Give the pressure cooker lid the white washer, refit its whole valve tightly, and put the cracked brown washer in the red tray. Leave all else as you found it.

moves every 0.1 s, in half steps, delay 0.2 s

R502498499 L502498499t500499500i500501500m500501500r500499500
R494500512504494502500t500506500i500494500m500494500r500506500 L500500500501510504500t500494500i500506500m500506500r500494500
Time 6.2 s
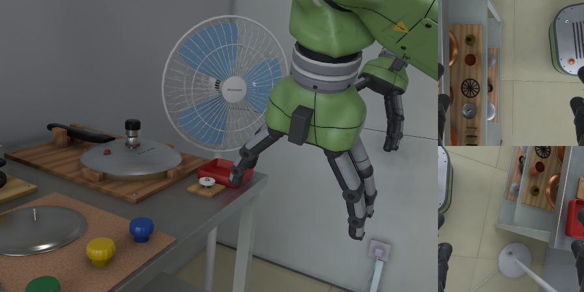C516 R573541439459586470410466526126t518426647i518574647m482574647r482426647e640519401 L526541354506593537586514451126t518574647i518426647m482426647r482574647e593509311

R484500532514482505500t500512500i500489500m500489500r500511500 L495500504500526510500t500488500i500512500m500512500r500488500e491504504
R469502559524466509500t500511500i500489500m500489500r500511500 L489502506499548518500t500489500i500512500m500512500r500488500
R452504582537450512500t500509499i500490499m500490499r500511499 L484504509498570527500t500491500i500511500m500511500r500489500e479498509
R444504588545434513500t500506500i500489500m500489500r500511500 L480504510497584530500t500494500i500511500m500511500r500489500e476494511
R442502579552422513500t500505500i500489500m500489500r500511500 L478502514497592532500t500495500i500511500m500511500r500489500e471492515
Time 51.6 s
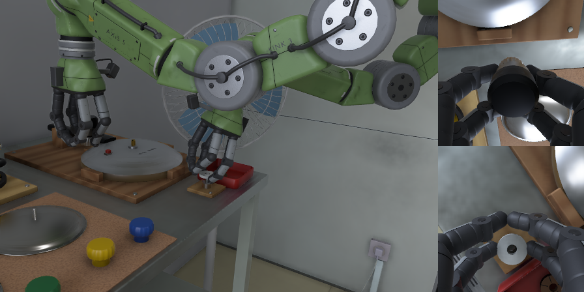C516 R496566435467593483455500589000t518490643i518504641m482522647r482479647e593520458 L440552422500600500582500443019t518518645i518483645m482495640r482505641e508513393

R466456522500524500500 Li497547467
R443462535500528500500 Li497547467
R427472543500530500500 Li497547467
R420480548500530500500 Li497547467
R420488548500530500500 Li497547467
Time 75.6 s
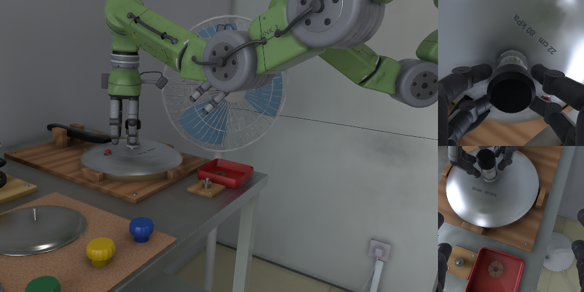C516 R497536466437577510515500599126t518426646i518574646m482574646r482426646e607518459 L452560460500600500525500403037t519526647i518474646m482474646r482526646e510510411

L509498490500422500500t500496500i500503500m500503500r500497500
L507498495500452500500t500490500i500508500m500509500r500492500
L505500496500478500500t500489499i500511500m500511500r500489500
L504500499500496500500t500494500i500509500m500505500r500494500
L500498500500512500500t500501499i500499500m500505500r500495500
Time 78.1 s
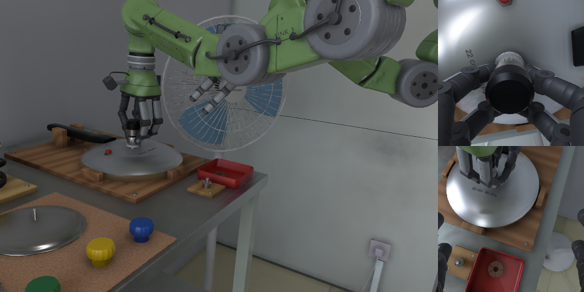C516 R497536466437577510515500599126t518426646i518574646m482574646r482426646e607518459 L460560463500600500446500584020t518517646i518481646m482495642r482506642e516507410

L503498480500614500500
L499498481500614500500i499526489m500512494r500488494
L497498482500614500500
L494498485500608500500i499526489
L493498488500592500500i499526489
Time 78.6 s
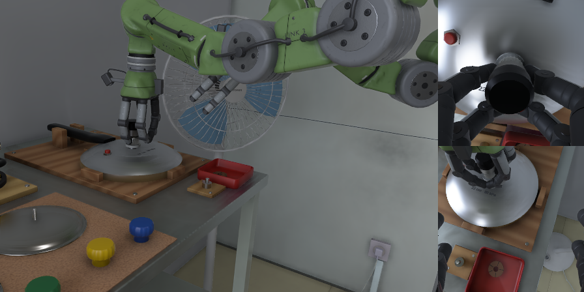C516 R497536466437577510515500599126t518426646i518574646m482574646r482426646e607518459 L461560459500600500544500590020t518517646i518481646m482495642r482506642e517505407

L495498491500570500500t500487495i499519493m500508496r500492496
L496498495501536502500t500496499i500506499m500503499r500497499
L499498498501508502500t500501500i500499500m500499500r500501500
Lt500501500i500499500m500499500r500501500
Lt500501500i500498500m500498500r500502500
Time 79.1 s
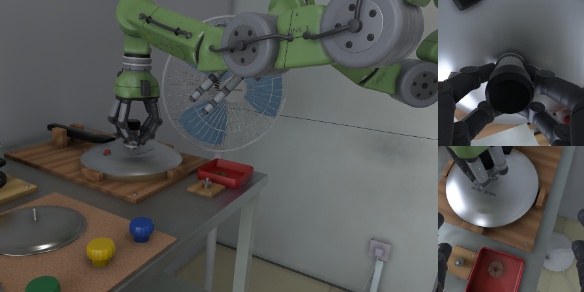C516 R497536466437577510515500599126t518426646i518574646m482574646r482426646e607518459 L459560457500600500582500557023t518518647i518480647m482494643r482507643e517503406

Lt500502500i500498500m500498500r500502500
Lt500506499i500494499m500490501r500509501
Lt500508499i500493499m500485502r500514502
Lt500505500i500496500m500485503r500514503
L504498499500494500500i500499500m500489502r500510502
L508498503500456500500m500494502r500506502
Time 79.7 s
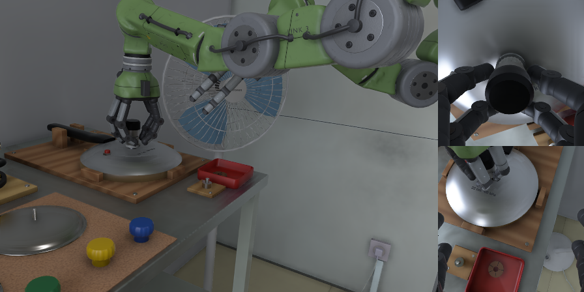C516 R497536466437577510515500599126t518426646i518574646m482574646r482426646e607518459 L459560457500600500582500557037t518526646i518473646m482483644r482518644e517503406

Re498502501 L510498509500412500500i500501500m500496501e500502506
L509498514500388500500
L508498516500382500500r500501500
L506500517500380500500
L502500516500382500500
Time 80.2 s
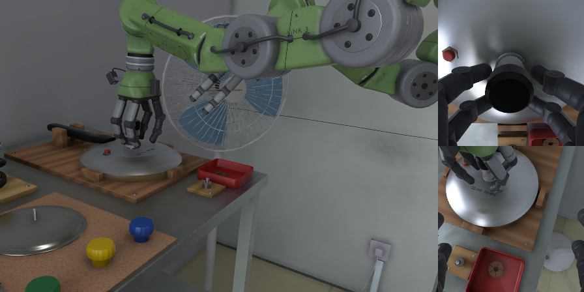C516 R497536466437577510515500599126t518426646i518574646m482574646r482426646e607519459 L461560459500600500532500595037t518526647i518473646m482474646r482526647e517505408

L498498516500382500500
L493496515500380500500
L490498512500382500500
L486498509500382500500
L484498504500380500500
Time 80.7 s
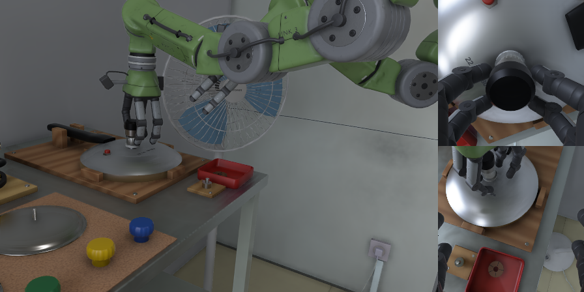C516 R497536466437577510515500599126t518426646i518574646m482574646r482426646e607519459 L460560464500600500431500573037t518526647i518474646m482474646r482526646e515507411

L484498502501380502500
L484498498501382502500
L485498495500382500500
L486498491500382500500
L487500488500382500500
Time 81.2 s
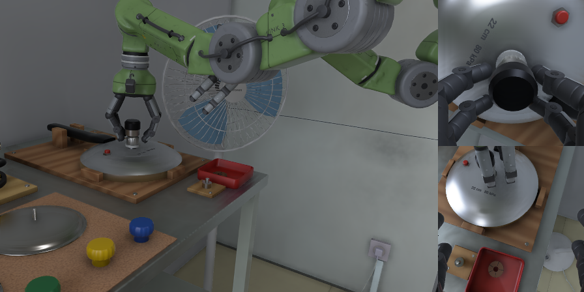C516 R497536466437577510515500599126t518426646i518574646m482574646r482426646e607519459 L456560465500600500401500484037t518526647i518474646m482474646r482526646e512507413

L490498485500382500500
L494498483500382500500
L497498482500380500500
L501498480500382500500
L505498481500382500500
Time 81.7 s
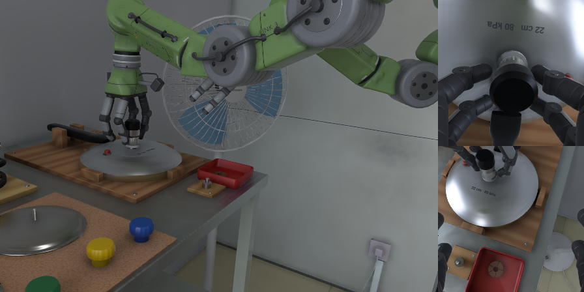C516 R497536466437577510515500599126t518426646i518574646m482574646r482426646e607519459 L452560462500600500467500405037t518526647i518474646m482474646r482526646e510509412

L508500482500384500500
L509498484500396500500
L508498488500416500500t500497500i500502500m500502500r500498500
L508500493500446500500t500492500i500507500m500507500r500492500
L505500496500474500500t500487500i500512500m500512500r500488500
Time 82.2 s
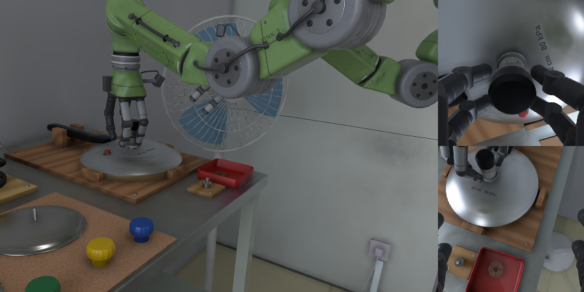C516 R497536466437577510515500599126t518426646i518574646m482574646r482426646e607519459 L453560457500600500571500429037t518526647i518474646m482474646r482526646e512513409

L504498499500494500500t500489500i500512500m500512500r500488500
L502498499500506500500t500499500i500499500m500505500r500495500
L499500503500532500500i500499499m500505500r500496500
L494500507500562500500t500484494i500521492m500515493r500485493
L494498511500588500500t500472487i500538481m500531482r500469482
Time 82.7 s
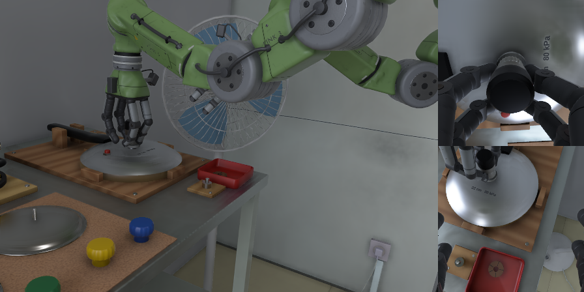C516 R497536466437577510515500599126t518426646i518574646m482574646r482426646e607519459 L454560457500600500580500440024t518519648i518479648m482485647r482514647e512513409

L492498514501602502500t500463478i500549468m500540470r500460469
L495498515501608502500t500466480i500546470m500532477r500468477
L499496515500612500500t500467481i500544472m500529480r500470479
L504496516500612500500t500469483i500543474m500528481r500471481
L506496517500612500500r500472481
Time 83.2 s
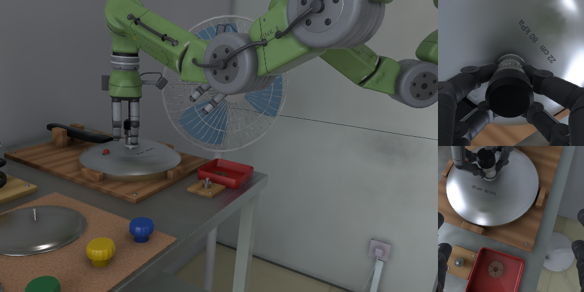C516 R497536466437577510515500599126t518426646i518574646m482574646r482426646e607519459 L452561460500600500507500400018t518516647i518481646m482495642r482505642e510510411

L509496514500612500500i500542475m500527482
L513496512500612500500
L516496509500612500500
L517496506502612499500t500470484m500527483r500473482
L519498504502612499500
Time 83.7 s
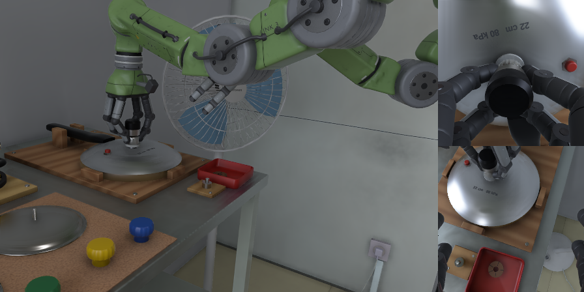C516 R497536466437577510515500599126t518426646i518574646m482574646r482426646e607519459 L454561464500600499425500434019t518516647i518481646m482495642r482505642e511508413

L519496499500610500500
L519498495500610500500
L519498493500612500500
L517496489500612500500i500541476m500526483r500473483
L516496485500606500500
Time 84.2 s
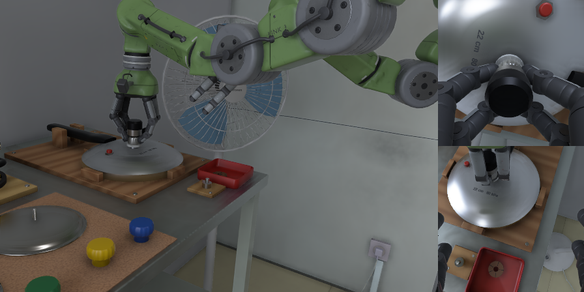C516 R497536466437577510515500599126t518426646i518574646m482574646r482426646e607519459 L458561465500600500408500539019t518516647i518481646m482495642r482505642e514508412

L511498489500570500500t500470484
L508498493500528500500i500540477r500474483
Lt500470484m500525484
Li500539478r500474484
L505498496498500501500
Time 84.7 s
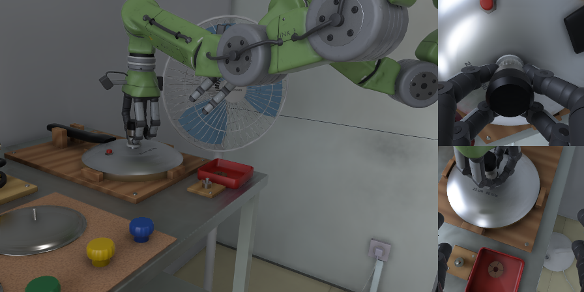C516 R497536466437577510515500599126t518426646i518574646m482574646r482426646e607519459 L460561463500600500448500585019t519517647i518482646m482495642r482505642e516507410

L504498494498514501500
L505498492500528500500t500471485i500538479m500524485r500475484
L506498489500536500500
L506498489500538500500
L505498490500540500500
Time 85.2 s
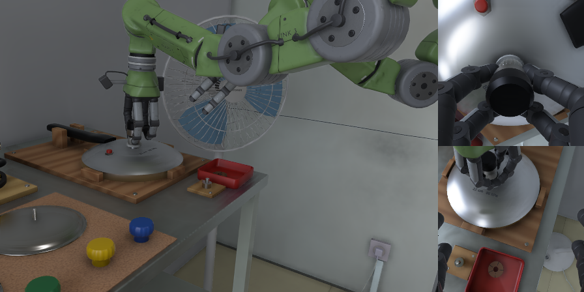C516 R497536466437577510515500599126t518426646i518574646m482574646r482426646e607519459 L460561463500600501461499592019t519517647i518482646m482495642r482505642e517507409

L505498490500540500500
L505498490498540501500
L505498490498540501500
L505498490499540498500i501538479r500476485
L505498490499538498500
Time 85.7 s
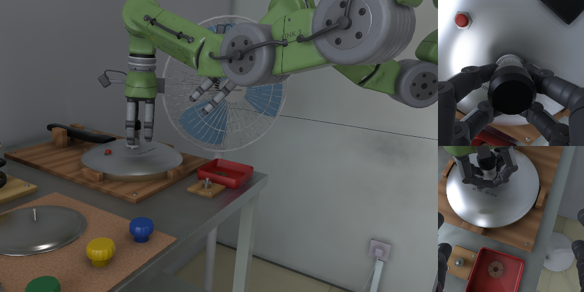C516 R497536466437577510515500599126t518426646i518574646m482574646r482426646e607519459 L461561461500600500493500600019t519517647i518482646m482495642r482505642e517507408

L505498490500538500500i501538480m500523486
L505498490500540500500t498472486i501538480
L503498490500538500500i501538479
L503498492500534500500i502538479
L504498494500522500500i502538479
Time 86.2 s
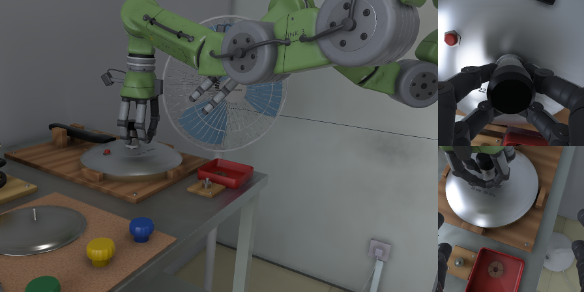C516 R497536466437577510515500599126t518426646i518574646m482574646r482426646e607519459 L460561459500600500529500596019t520516647i518481647m482495642r482505642e518506407

Li502537479r500477485
Lt499473486i502537480m500522486r500477486
Li502537480
Lt499478490i502531485m500518490r500481489
L506496498500496500500t499491497i501513496m500507497r500492497
L506496498500490500500t499500500i500499500m500500501r500501500
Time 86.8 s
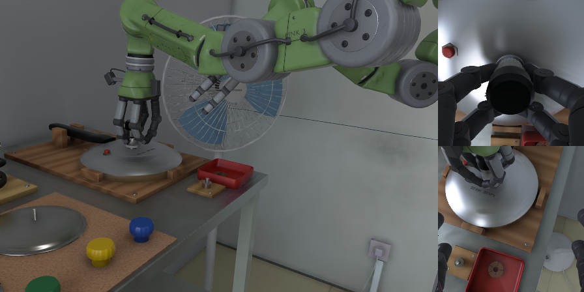C516 R497536466437577510515500599126t518426646i518574646m482574646r482426646e607519459 L460561459500600500545500589019t520516647i518481647m482495642r482505642e518505407

L506496498500488500500t500501500m500499500
L506496500500488500500t500501499i500499499m500499499r500501499
L504496500500488500500t500501499i500499499m500498499r500501499
L502496499500488500500t499504499i500496499m500494500r500506500
L502496499500486500500t499510500i500490500m500485503r500516503
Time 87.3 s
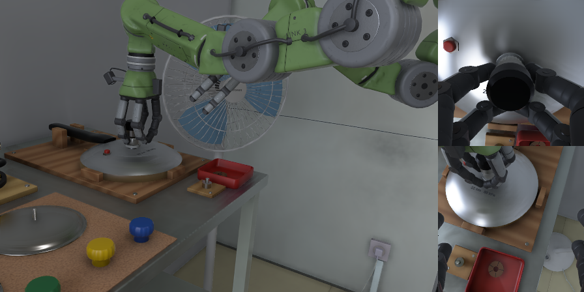C516 R497536466437577510515500599126t518426646i518574646m482574646r482426646e607519459 L461560459500600500537500593025t520519647i518478647m482493643r482507643e518506407

L502494499500488500500t499515500i500486500m500478504r500522504
L502480499500492500500t499516500i500484500m500475503r500525503
L500460500t500516500i500483500m500476502r500523502
L501436497t500516500i500482500m500478501r500522501
L502418493t500517500i500481500m500480500r500521500
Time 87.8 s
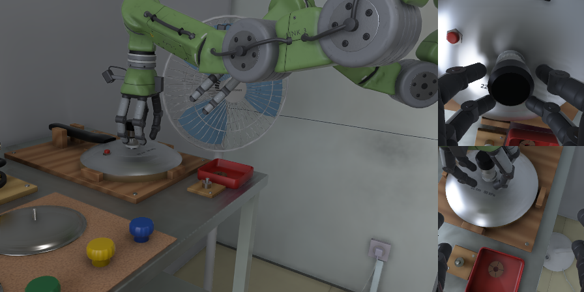C516 R497536466437577510515500599126t518426646i518574646m482574646r482426646e607519459 L461557459500600500528500596057t518536647i518463647m482469647r482531647e517504407

L503418473t500518499i500481499m500480499r500520499
L504430449t500517499i500482499m500481499r500519499
L506452431t500517500i500483500m500481500r500519500
L507472424t500514500i500488500m500485500r500515500
L507486435
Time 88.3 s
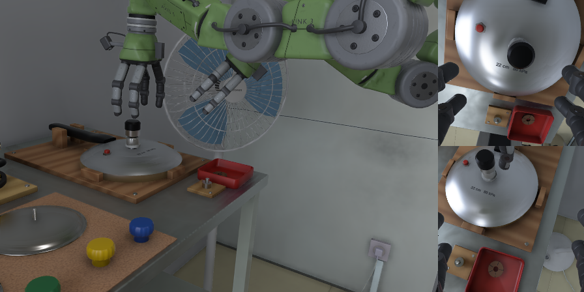C516 R497536466437577510515500599126t518426646i518574646m482574646r482426646e607519459 L461540454499600500528500596107t519561647i518438647m482441647r482559647e518497405

L504492455
L502496478
hold
Lt500499500
hold
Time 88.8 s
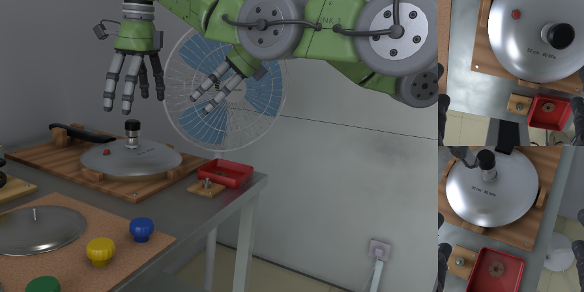C516 R497536466437577510515500599126t518426646i518574646m482574646r482426646e607519459 L462535440500600500528500596126t519575646i518426647m482426647r482574647e522495397

hold
hold
hold
hold
hold
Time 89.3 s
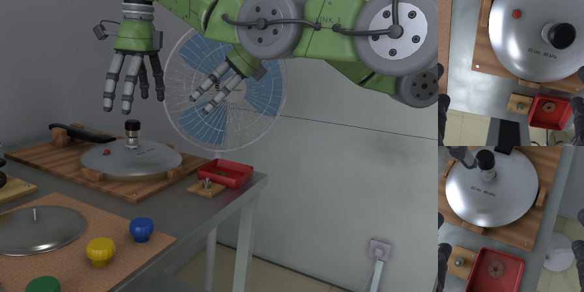C516 R497536466437577510515500599126t518426646i518574646m482574646r482426646e607519459 L462535441500600500528500596126t519574647i518426647m482426647r482574647e522495397

hold
hold
hold
hold
hold
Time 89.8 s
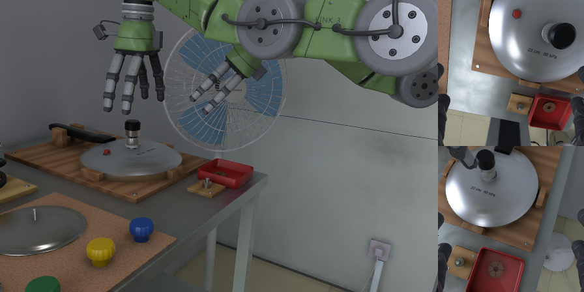C516 R497536466437577510515500599126t518426646i518574646m482574646r482426646e607519459 L462536441500600500528500596126t519574647i518426647m482426647r482574647e522495397

done
